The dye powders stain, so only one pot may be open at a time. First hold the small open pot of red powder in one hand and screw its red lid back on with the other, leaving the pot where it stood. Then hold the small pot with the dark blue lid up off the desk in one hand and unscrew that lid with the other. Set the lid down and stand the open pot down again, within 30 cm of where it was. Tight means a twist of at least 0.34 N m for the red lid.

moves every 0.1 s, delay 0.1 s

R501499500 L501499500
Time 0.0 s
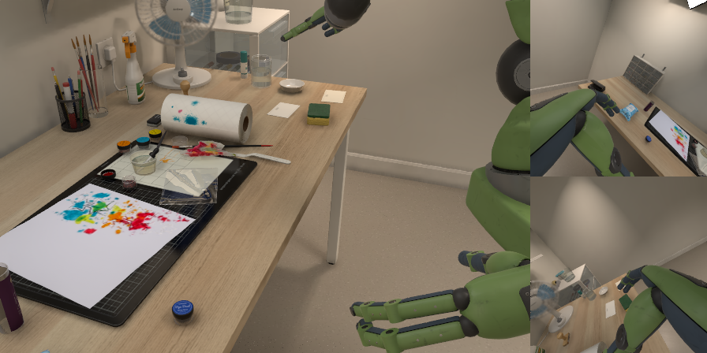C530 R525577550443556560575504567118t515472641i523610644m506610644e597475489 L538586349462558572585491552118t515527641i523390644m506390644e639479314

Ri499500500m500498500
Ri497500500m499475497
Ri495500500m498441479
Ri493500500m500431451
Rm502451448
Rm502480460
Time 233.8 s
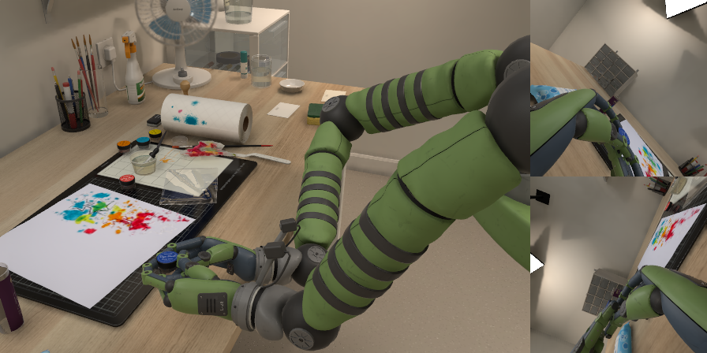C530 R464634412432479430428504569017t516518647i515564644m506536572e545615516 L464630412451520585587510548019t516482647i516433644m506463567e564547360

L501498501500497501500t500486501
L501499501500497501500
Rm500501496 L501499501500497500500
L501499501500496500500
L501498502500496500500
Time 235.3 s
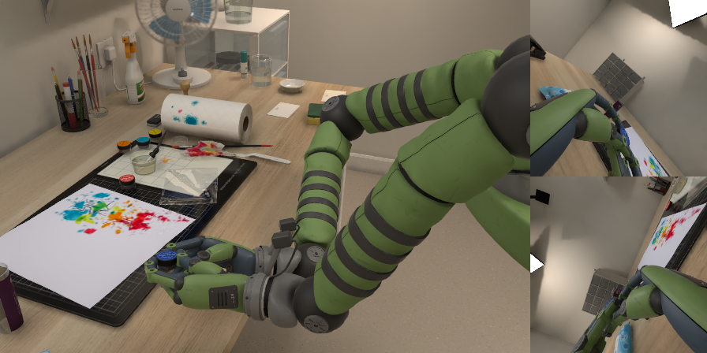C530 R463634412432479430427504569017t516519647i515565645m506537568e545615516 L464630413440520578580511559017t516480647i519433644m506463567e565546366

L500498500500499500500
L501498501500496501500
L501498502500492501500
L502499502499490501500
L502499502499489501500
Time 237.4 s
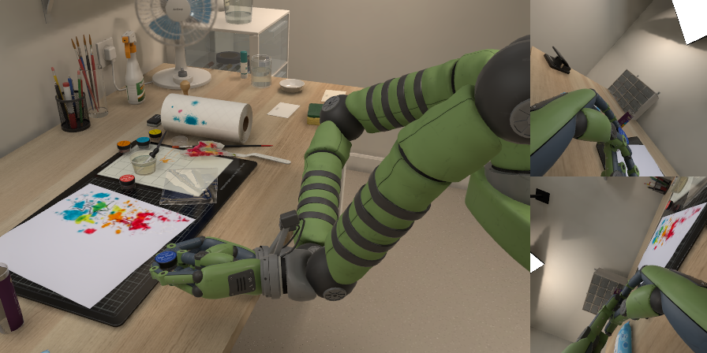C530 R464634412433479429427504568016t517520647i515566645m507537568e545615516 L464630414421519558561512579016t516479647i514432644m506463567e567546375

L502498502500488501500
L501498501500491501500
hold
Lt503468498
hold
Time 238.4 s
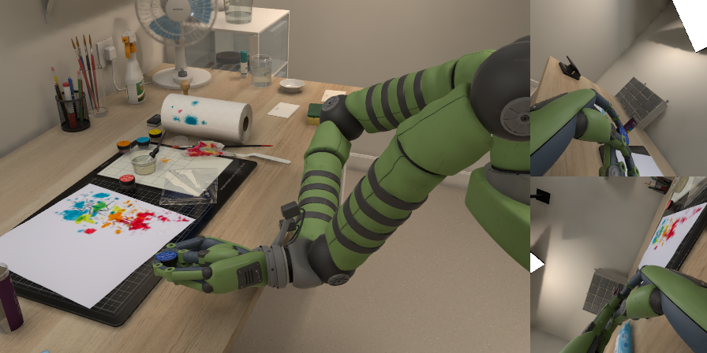C530 R464634412433478429427504568016t517520647i515566645m507537568e544615516 L464630414414519547550513586015t515478648i518432645m506463567e568548380

hold
hold
hold
Lt505468497
R502500500500502500500 L501498500500495501500
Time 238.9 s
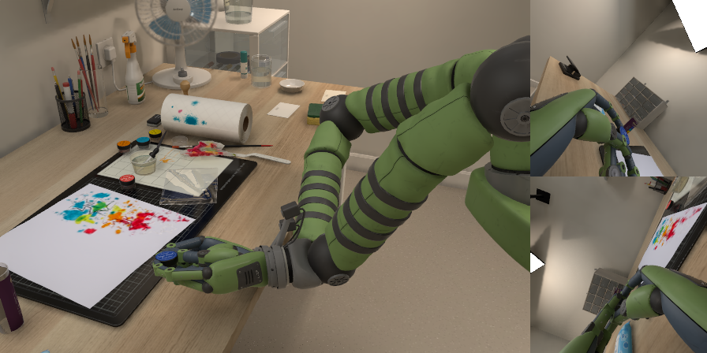C530 R464634412433478429427504568016t517520647i515566645m507537568e544615516 L464630414414519547550513586016t516478648i518432645m506463567e568548380

R502500500500503499500 L501498502499488503500
R502500499500504499500 L501498503499485504500
L501498503
L501498501
Rt497511500
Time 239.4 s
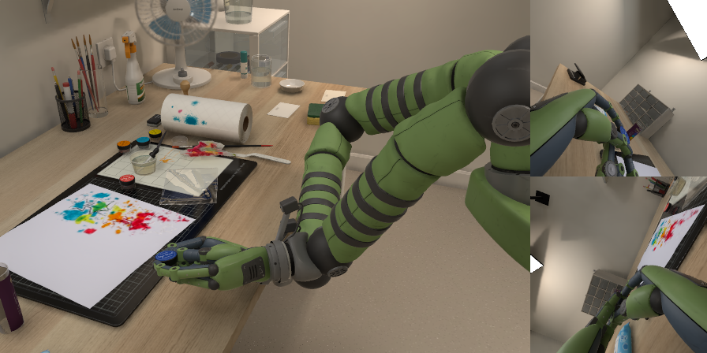C530 R464634412431479431429505570017t517520647i515566645m507537568e544616516 L464630414408517536538515591016t518478648i518432645m506463567e569552384

hold
hold
L500498498500506500500t504474498i500530488
L500498496500513500500t504478499i499526490
L500497494501519499500t504483500i499522492
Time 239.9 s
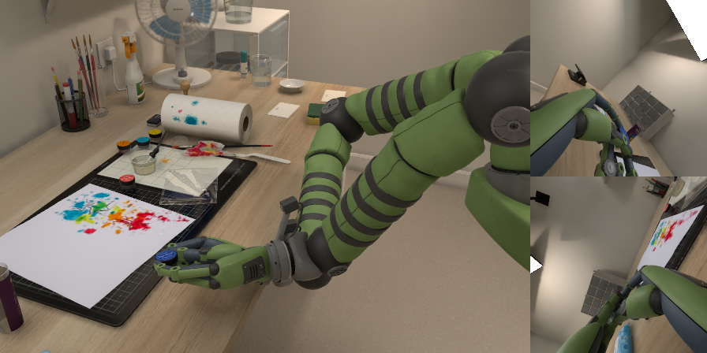C530 R464634412431479431429505570017t517520647i515566645m507537568e544616515 L464630414409516538540515590016t518478647i517432645m506463567e569552384

Rt497508500i501486495m500499499 L501498494501520499500t502491500i500515495m501500498
Rt499503500i500495499m500500499 L501499496501515499500t499498500i501509497
Rt500499500i500501500m500500499 Lt498495500i502511497
Rt500499500i500502500m501500500 Lt498492500i502513496m500501500
Rt500498500i500502500m501500500
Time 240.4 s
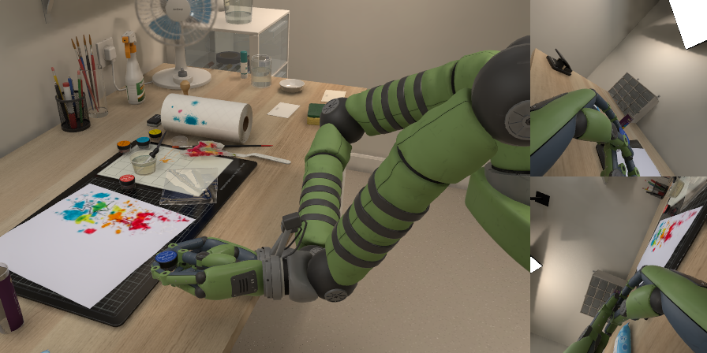C530 R464634412430479431429505571018t517519647i515568645m507537568e545616515 L464630414419517557559514580018t518481647i514432644m507463566e567548377

Rt500497500i500501500 Lt500489500i502515495
R501498499t499493499i500505499m500499501 L502499499500500500500t500486500i502516495
Rt498488499i501506499m500500502 Lt500485500i502517495
Rt497486498i500504499m500498505
Rt497487498i500500499
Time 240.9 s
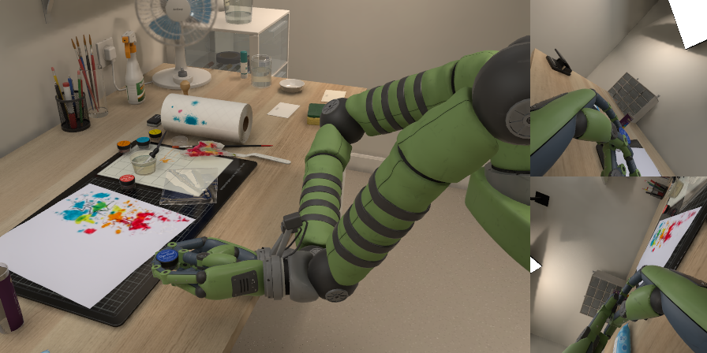C530 R464634412430479432429505571027t516513647i515574644m507537569e545616515 L464630413419517557559514580018t518481647i515433644m507464566e567547377

Rt498490498m500497509
hold
Ri500499500
R502499499m500498505
R502500499t499498499m500499504 L500498500500501500500
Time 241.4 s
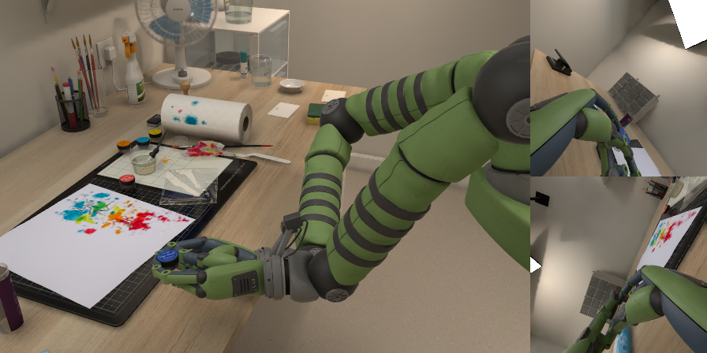C530 R464634412430479432430505571034t514505646i515573644m507534577e545616515 L465630413419517557559514580018t518481647i515433644m507464566e567547377

Rm500499504 L500498499502507499500
R501499500501500501500t499501499m500500503 L499498497503512498500t499488501i501514496
R501498501t500502500 L499499495505517498500t498491501i500511497e496497480
R501498502502499502500t500503500 L499499495505519498500
R501498502t500502500 L500500496505520497500
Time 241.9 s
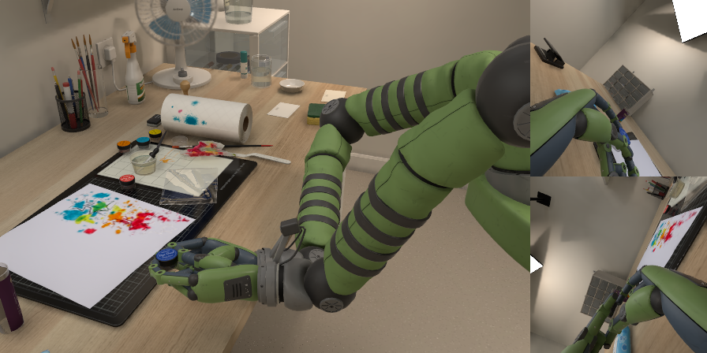C530 R464634412430479431429504571033t515505646i515573644m506535579e545616515 L464630413428516568569510571018t517481647i515433644m507464566e567546373

R501498502t500503500 L500499496505520497500t499489500i501513496
R502497501501499501500 L499499496505519497500t499487500i502515496
R502497501501499501500t500502500 L499499496504518498500t499485500i502516495
Rt500502500 L499499496503513498500
R501498500 Lt499488500i501514496
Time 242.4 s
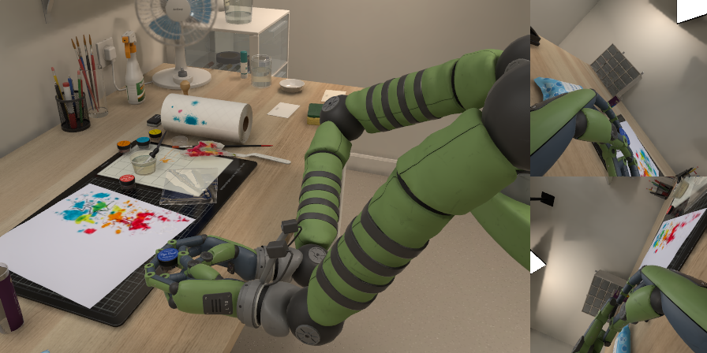C530 R464634413432479430428501570031t515508646i515572644m506535579e545615516 L465630413450514585586503550018t517481647i515433644m507464566e564547362

L501499499t499490500i501512497
Lt499491500i501511497
Lt498493500i501509497
Lt499490500i502511497
R501498500502500498500
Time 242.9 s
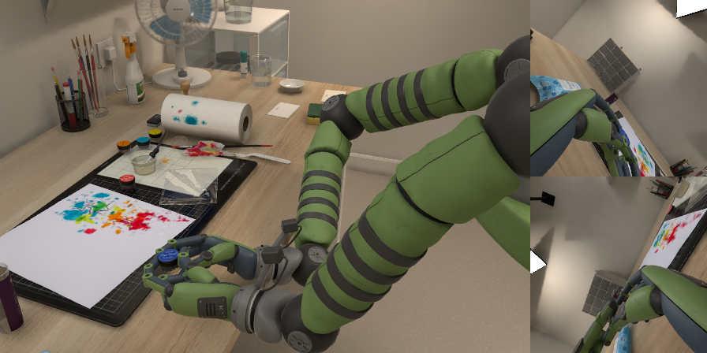C530 R464634413432479430428501570031t515508646i515572644m506535579e545614516 L465630413453514587588502547019t517482647i515433644m507464566e564548360

R502496501504501494500 Li501511497
R503495501505501492500t499505500i500495500m500498502e500491508
hold
Rt500505500i500495500
Rt499505500i500495500
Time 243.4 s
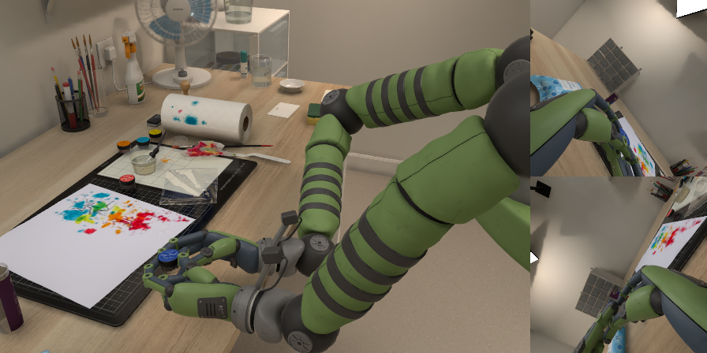C530 R464634413430488430429503570025t515511646i515568644m506535579e545612518 L465630413453514587588502547019t517482647i515433644m507464566e564548360

Rt499505500i500495500
Rt499501500i500495500
Rt500506501i501495499m500498501 Lt498495500i501507498
Rt500512501i502489496m501499497
Rt500519501i502485494m501500496
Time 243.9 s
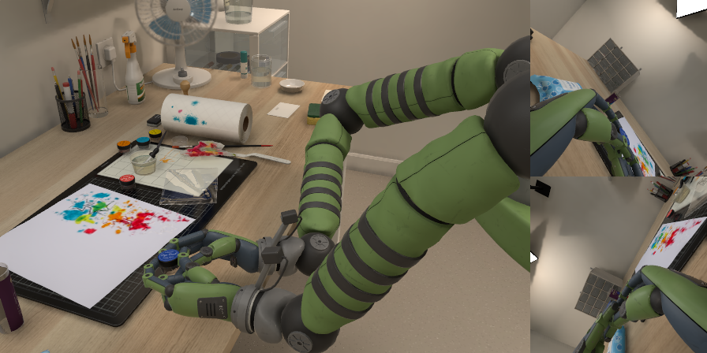C530 R464634413430488430429503570021t516514647i515564644m506535579e545612519 L465630413453514587588502547019t517483647i515433644m507464566e564548360

hold
Rt499517500i501484494m500500496
Rm500500496
hold
Rm500500496
Lt499492501i501509498
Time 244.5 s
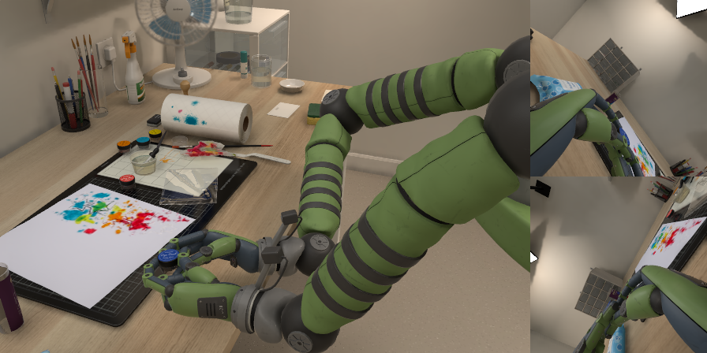C530 R464634413430488430429503570018t515517647i515564643m506536574e545612519 L465630413453514587588502547019t517483647i515433644m507464566e564548360

Lt499487500i501514496m500500501
Ri501484495m501500496 Lt499485501i501515496
L502498500500499500500t499485500i501516495
Lm500501500
Ri502483494m500500496 L502498501500497501500i502517495
L501499500500496501500
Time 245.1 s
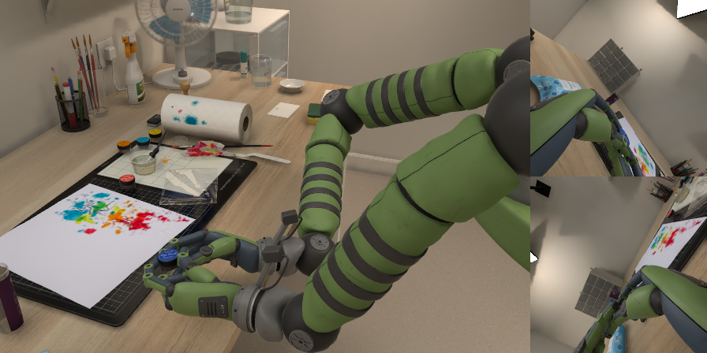C530 R464633413430488430429503570018t516518647i515565644m507537572e545612519 L465630413452514587588502548018t516481647i515433644m506463567e564548360

L502499501500495501500
L502499501499495500500
Rm501500497 L502498501499494500500
L502498502499493500500
L502499502500492501500
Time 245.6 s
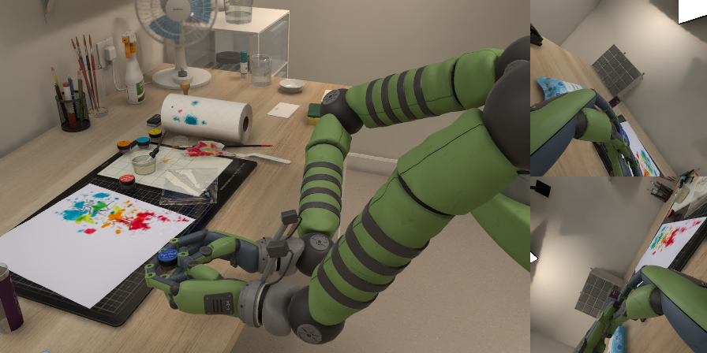C530 R464634413430488430429503570018t516518647i515565644m506537570e545612519 L465630413447514583584502553018t516482647i515433644m506464567e565547362

L502499502500491501500
L502499502499490501500
L503499502499488501500
L503498503499486501500e504499522
L503499503499485501500t500483501i501518495
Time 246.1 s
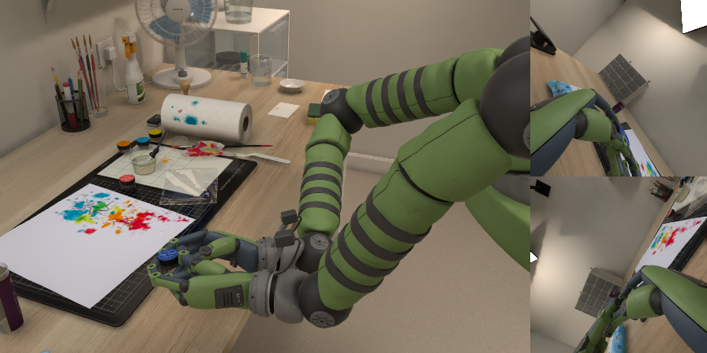C530 R464634413430488430429503570017t516519647i515565644m507537570e545612519 L465630414435514574576504565018t516482647i515433644m506464567e565546367

L503499502499489500500t500479500i501521493
L502499501t501475500i502525491
Rt500512500m500499497 Lt501473499i503529489
Lt501480500i503523492m501500499
Lt500485500i502519494
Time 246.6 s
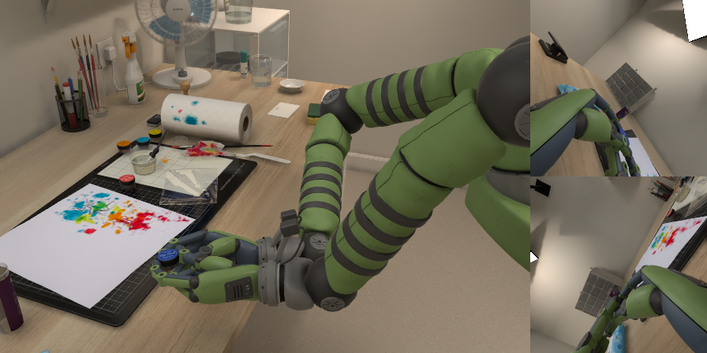C530 R464634413430488429429503570017t516519647i515565644m507537569e545612519 L465630414427515567568505573016t516480647i515433644m506464567e566546372

Lt500481499i502522492
L501499500500497501500t500477499i502526490
L502499501500492501500
L503499503499488501500
L503499503499485501500t500475499i504527490
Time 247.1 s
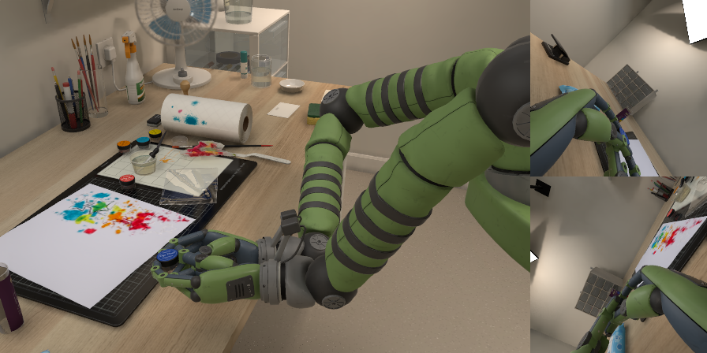C530 R464634413430488429429503570017t516519647i515565644m507537568e545612519 L465630414424515563564505576017t516480647i514433644m507463566e567546373

L503499503499487501500t500471499i504530488
Rt498512501 Lt500467498i504534486
Lt500469498i503533486
L501499500500498500500t499479499i503527490
hold
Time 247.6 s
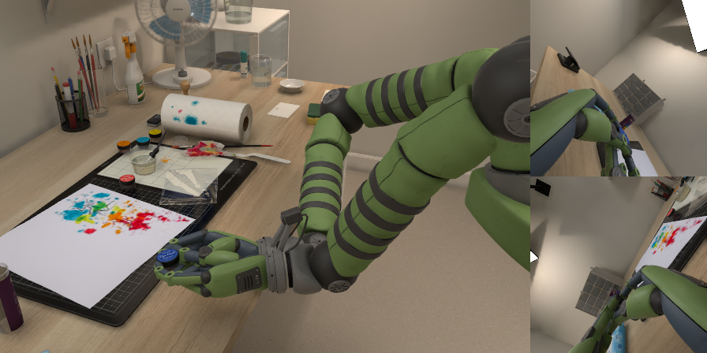C530 R464634413431488429428503570016t516520648i515565644m506537568e545612519 L465630414416515553554507584015t517477648i513432645m507463566e568547378

L501499500t499480499
L501499500500497500500t499484499i503524491m500500499
L501498502499488501500t499489499i503519493
L502499504499480501500i503519494
L503499505498481501500t499487500i502518494m500501500
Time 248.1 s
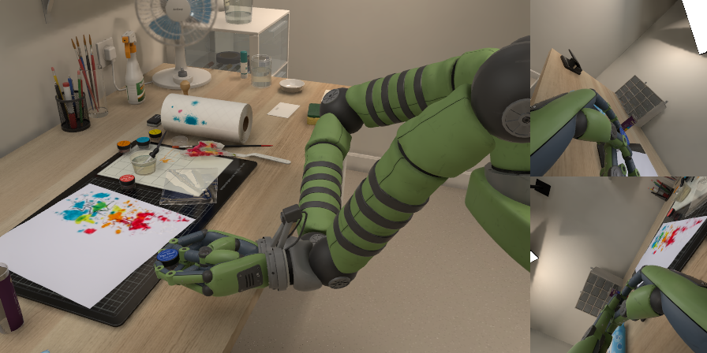C530 R464633413430488429428503570016t516520648i515565644m506537568e545612519 L465630414413514548549507587018t516481647i515433645m507463566e568548379

Lt499482500i501521493
Lt500478500i502523491
Lt500474500i502526490
Lt501471499i503529488
Lt501467498i503533486
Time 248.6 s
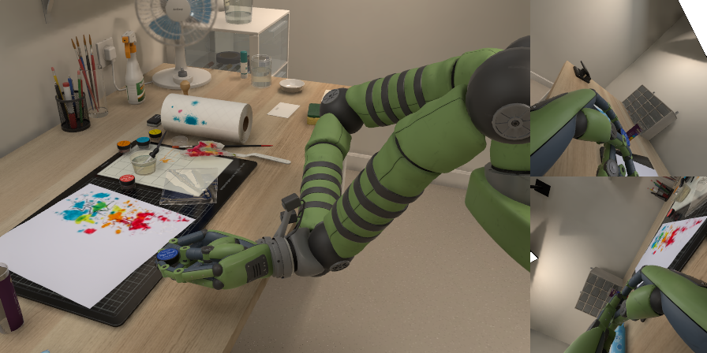C530 R464634413430488429429503570015t516521648i515566644m506537568e545612519 L465630415408515535537509593016t516479647i515433644m506463566e569551384

Rt498509499i502483494 L500499499501503500500t501473498i504528489
Rt498508500i502484495 L499499497501509500500t500478499i503524491
L498499495502516500500t500482499i502521492
Rt498508500 L498498494502519499500t500484499i500519493
R502499499500500500500t499504500i501492498 L499499495501517499500t500485500i501517494
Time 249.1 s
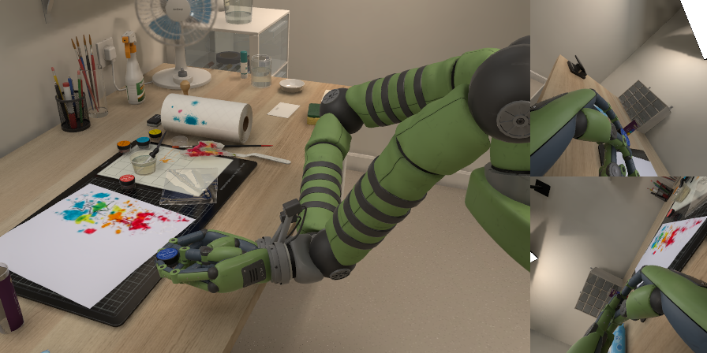C530 R464634413430488430429503570016t516521648i515566645m506537568e545612519 L465630415412514545547507588016t516480647i515434644m506463566e568549382

Rt500500499i499500500m500500499 L500499497500511499500t500485500i502516495
Rt500499500i500501500m500500499 L501500499500506500500t500485501i502514496
Rt500499500i500501500m500500499 Lt500489500i502512496
Rt500498500i501501499m500500499 L501499499t500495500i501507498
Rt499497500i500502499m500500499 Lt500494500i501508497
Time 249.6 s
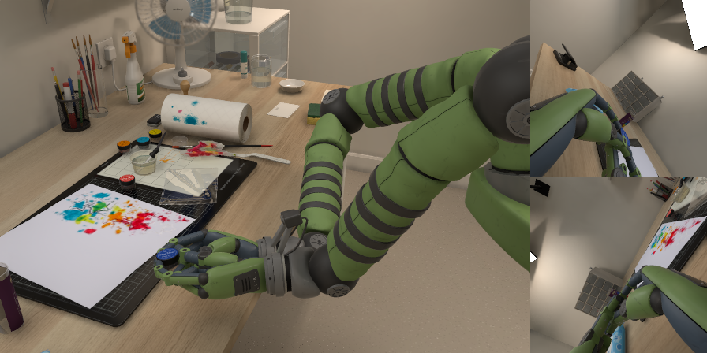C530 R464634413430488430429503570019t516519647i515569645m506537568e545612519 L465630414419515556558506581017t516481647i515433644m506463566e567547377

Rt499491499i500505499m500498504 Lt500492500i501509497
Rt498488499m500499505
Rt498487498i500502500m500498509 Lt499491501
Rt498487498m500499506 Lt499490501i500511497
Ri500499500m500500504 Lt500488501i501512497
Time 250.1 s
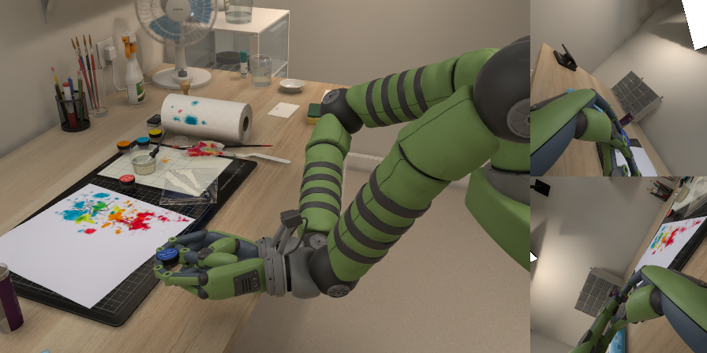C530 R464634413430488430429503570029t514510647i515574644m506535574e545612519 L465630414419515556558506581018t516482647i515433644m506463566e567547376

Rt500492498m501500503 Lt500488500i501513496
hold
R501499499m500500503
R502500501t501493498i500501500 L500498501
R503501503t501493498
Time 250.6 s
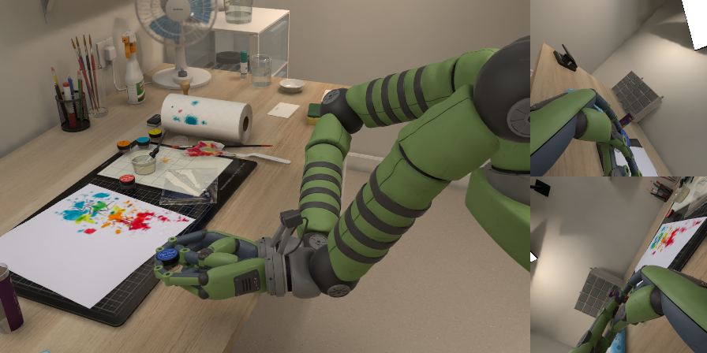C530 R464634413430488430429503570033t514507646i515573644m506535577e545612519 L465630414419515556558506581017t516481647i515433644m506463566e567547377

R509501509
R517502517m500499502 L501499500t500490500i501511497
R525501528501500499500t500497499 Lt500493501i501509498
R530500537502500498500t500501500 Lt499495500i500507498
R528494548506500496500t499503500m501499501 Lt499496500i500506498m501501501
